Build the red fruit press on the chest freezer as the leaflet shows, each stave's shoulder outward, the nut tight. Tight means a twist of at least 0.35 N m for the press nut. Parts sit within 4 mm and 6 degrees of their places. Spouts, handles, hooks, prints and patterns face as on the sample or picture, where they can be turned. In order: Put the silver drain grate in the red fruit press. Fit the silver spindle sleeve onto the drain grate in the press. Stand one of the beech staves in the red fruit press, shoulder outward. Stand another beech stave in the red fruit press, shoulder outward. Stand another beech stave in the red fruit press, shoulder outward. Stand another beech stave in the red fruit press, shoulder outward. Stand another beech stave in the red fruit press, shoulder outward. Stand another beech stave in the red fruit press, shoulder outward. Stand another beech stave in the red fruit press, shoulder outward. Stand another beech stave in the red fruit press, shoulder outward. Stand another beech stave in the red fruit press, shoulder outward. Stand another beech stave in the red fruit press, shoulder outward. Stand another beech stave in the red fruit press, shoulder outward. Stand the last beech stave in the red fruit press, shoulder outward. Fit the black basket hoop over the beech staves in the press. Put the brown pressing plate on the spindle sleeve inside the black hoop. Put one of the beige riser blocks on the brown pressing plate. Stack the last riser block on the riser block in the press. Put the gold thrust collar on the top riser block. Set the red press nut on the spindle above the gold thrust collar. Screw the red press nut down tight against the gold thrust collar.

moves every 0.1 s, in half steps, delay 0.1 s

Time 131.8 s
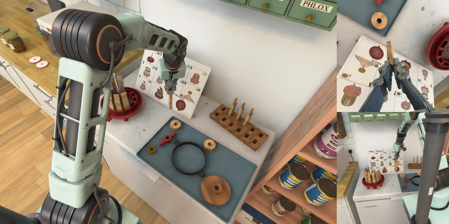C550 R493656415493597523404499472006e464547330

R382490555500444500500e477520532
R386490556502446502500
R384490558502444502500
R386492556502444500500
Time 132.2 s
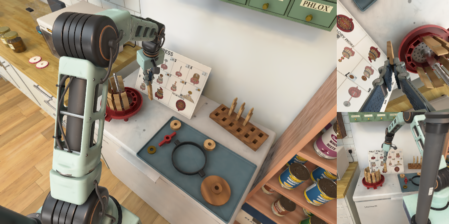C550 R471654426485597518421499439006e461551336

R396496550502450500500
R416502540500460500500
R443506529500472502500
R466508517502482502500
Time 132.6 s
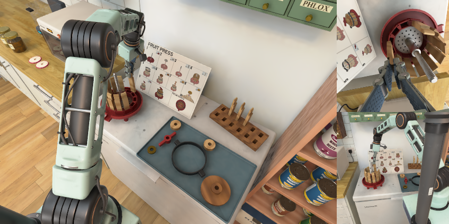C550 R449653437479597511449499414006e457559346

R486506507
R498500502502498500500
R500500500
hold
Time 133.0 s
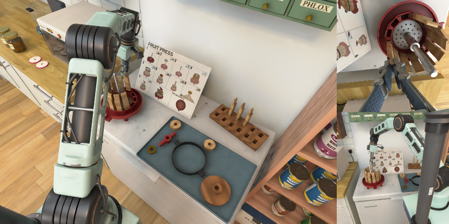C550 R445654440478597510456499410006e457562348

R500502500
R500510500500502500500
R500518502
R500520502500502500500
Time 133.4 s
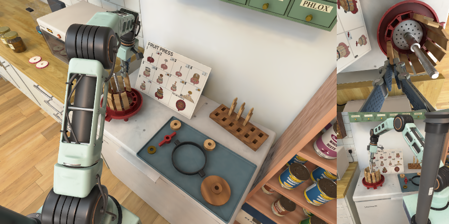C550 R445655440478597510455499410006e456562349

R500520502
R500522500
R500526500
R500524500
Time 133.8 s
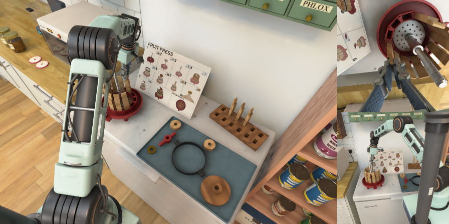C550 R444660440478597510455499411006e457564350

R500520500
R500512500
hold
hold
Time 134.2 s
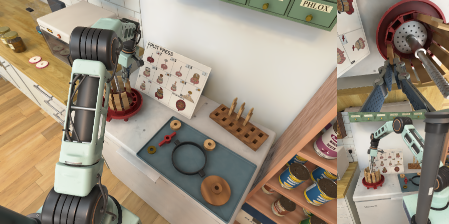C550 R444664440478597511455499411006e457565351

R500502500500500500514
hold
hold
hold
hold
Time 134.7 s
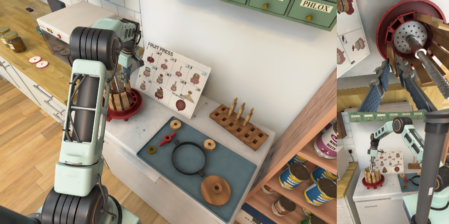C550 R444664440478597510455499411021e457565351

hold
R500490500
R500476500
R500464498
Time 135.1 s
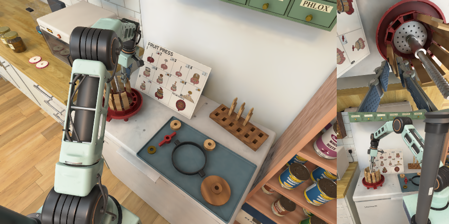C550 R444663440478597510455499411021e457565351

R502458498
R519460496500502500500
R548472487500506500500
R578488477498516502500
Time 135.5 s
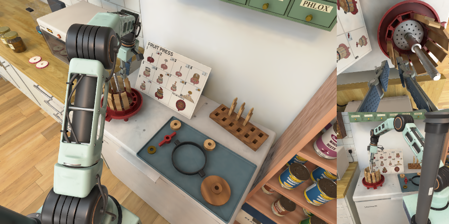C550 R446655440478597511454500411021e457562348

R604496470500530502500e526476473
R619502467500542500500e525474468
R623504466500552500500e527476469
R625508467500556500500
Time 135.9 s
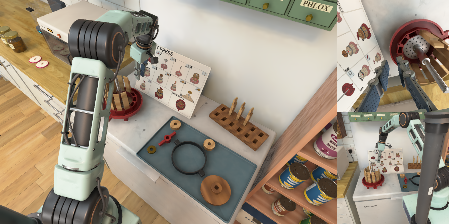C550 R467653433480597515437499423021e463557342

R628510465498556500500
R623506466498556500500
R626508465498556498500
R621508466500556498500
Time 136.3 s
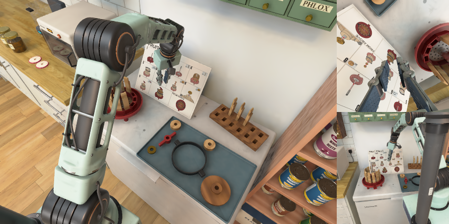C550 R494655426488597521410498456021e469554337

R623506468500556500500
R625506471500556500500
R628508473498556498500
R627508477498556498500
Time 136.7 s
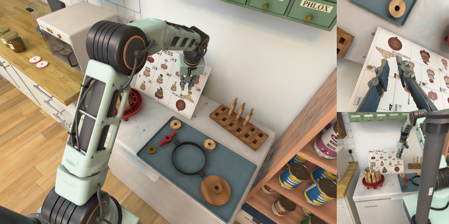C550 R521656418498597524400498498021e475555336

R626508483500556498500e532536525
R631508486500556498500e537548530
R630508492500556500500
R620508494500552500500
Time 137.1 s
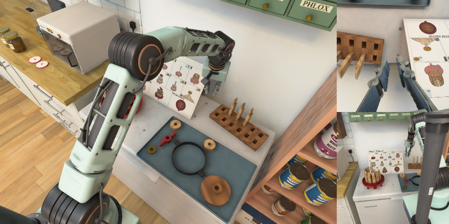C550 R550658413508597522408499540021e483563341

R609506498500546498500
R584504499500536498500
R555504499500524498500
R531502500500514498500
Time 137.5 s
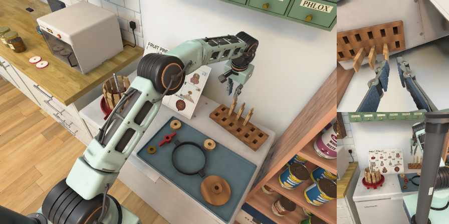C550 R573660412515597517427499568021e495579345

hold
hold
hold
R502512502502498498500
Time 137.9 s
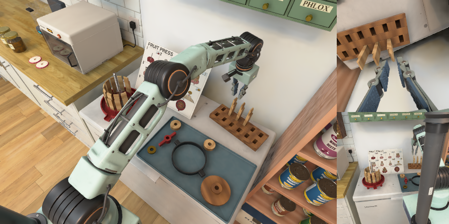C550 R577660412516597516432499573021e498583346

R504526503
R502536500
R502538500
R500536500
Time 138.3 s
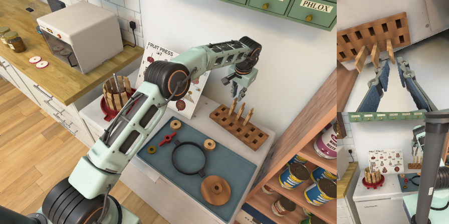C550 R577665412517597517431499572021e498584346

R500530500
R498516500
hold
hold
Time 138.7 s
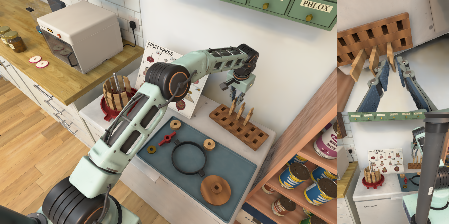C550 R577671412517597517431499572021e498585347

R500500500500500500480
hold
hold
hold
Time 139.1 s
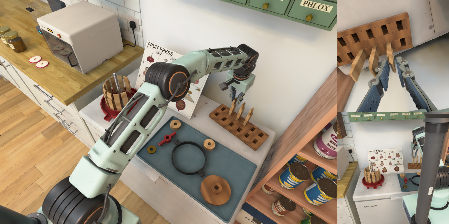C550 R577671412517597517431499572015e498585347

hold
hold
hold
hold
R500486500
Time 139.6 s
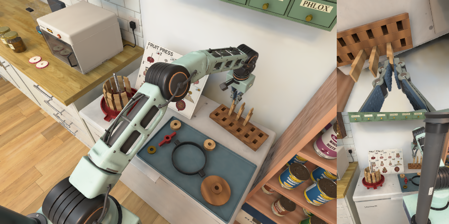C550 R577671412517597517431499572006e498585347

R500472500
R496456497
R487452495
R455456489500494500500
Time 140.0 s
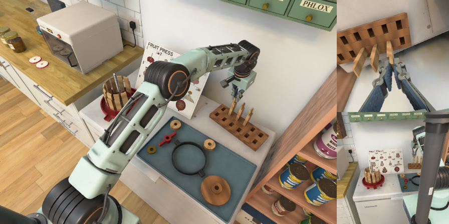C550 R577666412517597517431499572006e498583346

R426468481498488500500
R401478474498478500500
R387488473498468500500e425414466
R378494477498462502500e432426464
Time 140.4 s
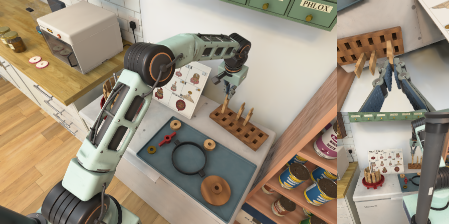C550 R562658409516597519424500566006e486566342

R374496486498460502500
R374496498498460502500
R378496509498460502500
R379496522498460502500
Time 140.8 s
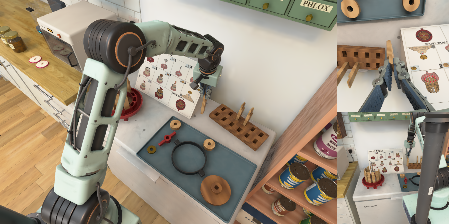C550 R535657406510597523409500541006e472552334

R383496531498460502500
R384496535500462502500
R386496538500462502500
R383494541500460502500
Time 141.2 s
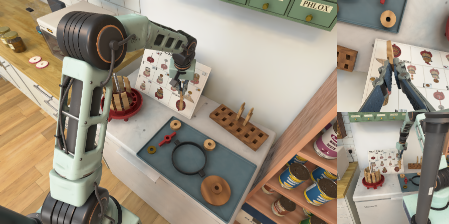C550 R509656412503597524401500512006e465547330

R385496542500460502500
R385496542500460500500e471506512
R385494542500460500500e470508516
R381494541500460502500e474510519
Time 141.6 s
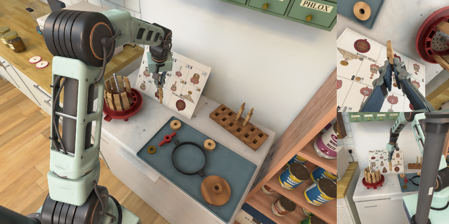C550 R484655422496597523402500481006e459548332

R388496540502462502500
R401500535502466500500
R414498531500470500500
R438502522500480502500
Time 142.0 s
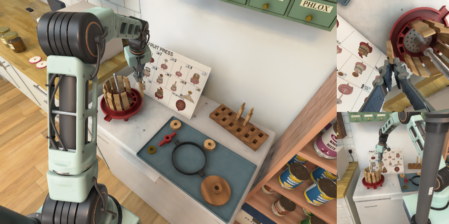C550 R458654431488597520413500451006e452551338

R465504513502488502500
R485502505
R496498501500498500500
hold
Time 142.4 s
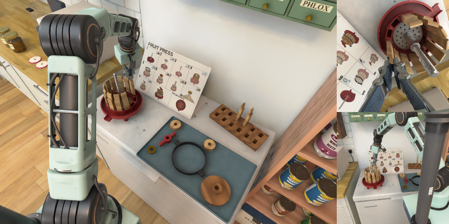C550 R451654434486597520417499445006e452553340

hold
R500510502502502500500
R499518504
R500520502500502500500
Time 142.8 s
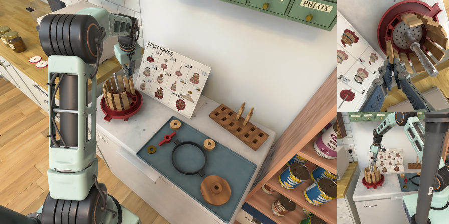C550 R451655434486597520417499445006e452553340

R500518500
R500522500
R500528500
R500526500
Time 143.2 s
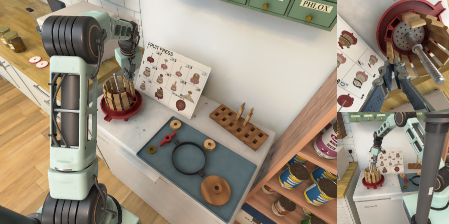C550 R451659435486597520416499445006e452554341

R500520500
R500510500
R500504500
hold
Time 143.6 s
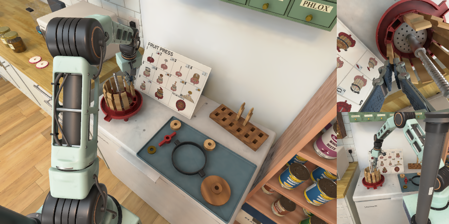C550 R451664435486597520416499445006e452556343

hold
R500502500500500500514
hold
hold
hold
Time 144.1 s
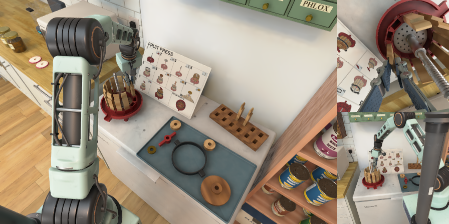C550 R451664435486597520416499445019e452556343

R500492500
R500478500
R500464500
R502454498
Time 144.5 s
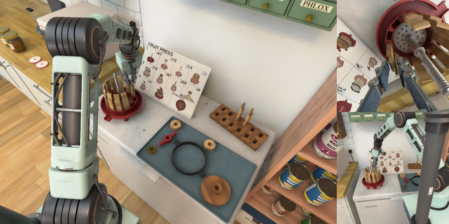C550 R451662435486597520416499446021e452555342

R522460494
R549474490500504500500
R581488484500512502500
R607498477500522502500
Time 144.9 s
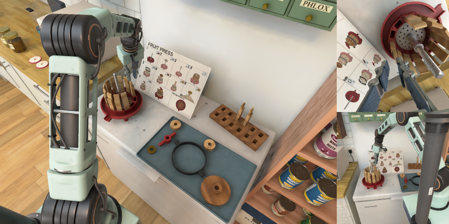C550 R458653433487597521415500447021e456551338

R624502474500530500500
R626504475500536500500e524498491
R628506473498538500500
R628508473498538500500
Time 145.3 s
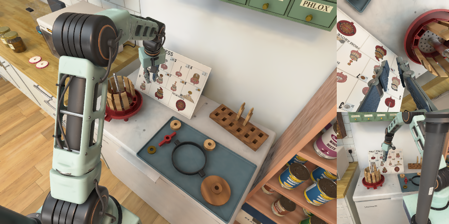C550 R484654427491597523405499469021e462551336

R628508473500540498500
R626508473500540498500
R624506474500538500500
R626508475500538500500
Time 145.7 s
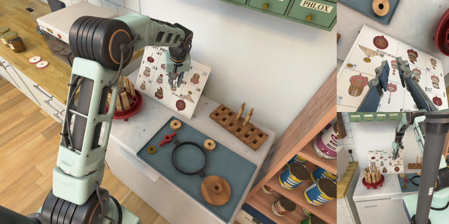C550 R512656421498597524400499498021e471553336

R628508473500540498500
R624508474500538498500
R628506473500538498500
R628506471500540500500
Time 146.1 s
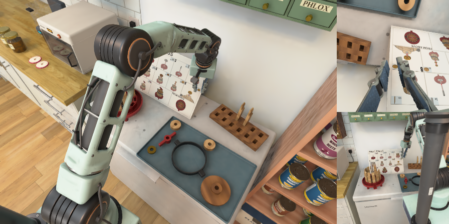C550 R536657415505597524403499524021e478558338

R628506473500540500500
R626508473500538498500e553556519
R620508474500536498500
R607506477500534498500
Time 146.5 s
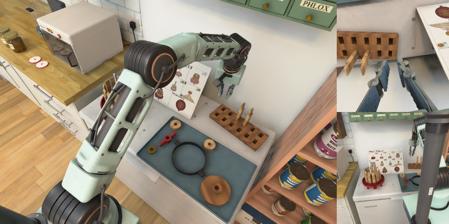C550 R564658409511597521414499552021e490569341

R588504481500528498500
R557504489500518498500
R529502496
R511500498
